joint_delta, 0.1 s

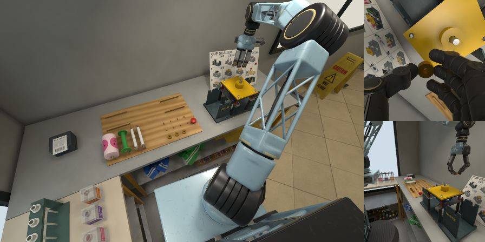R joints 55 48 38 66 -28 76 -164, 730 -464 329, -2 2 -100, -82 56 3, 24, tips 0 -22 175, 30 16 176, 0 26 179, -30 16 176. Torso joints 545. Base. Head -19 53. Camera 10 178 888, 57 -20 -80, -33 -94 0

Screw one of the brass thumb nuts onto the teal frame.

R483536483437493518508485t500507497i500501500m500487496r500501500
